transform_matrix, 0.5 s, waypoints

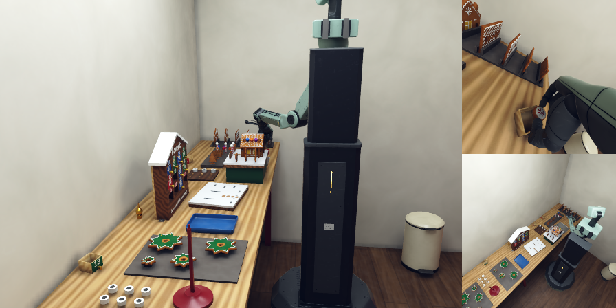R 626 371 915, 0 0 -100, 96 -29 0, 15, tips 22 32 128, 23 81 130, 8 53 80, -14 50 71. Base. Camera -2010 190 1611, 95 15 -28, 15 -99 -2
matrix: 0.294 0.956 -0.002 0.626 0.956 -0.294 -0.001 0.371 -0.002 -0.002 -1.000 0.915; gripper: 0.015; thumb: 0.022 0.032 0.128; index: 0.023 0.081 0.130; middle: 0.008 0.053 0.080; ring: -0.014 0.050 0.071
base: 0.000 0.000 0.000

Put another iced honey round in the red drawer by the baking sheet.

matrix: 0.302 0.953 -0.002 0.628 0.953 -0.302 -0.002 0.374 -0.002 -0.002 -1.000 0.889; gripper: 0.012; thumb: 0.022 0.034 0.127; index: 0.023 0.078 0.129
base: 0.000 0.000 0.001
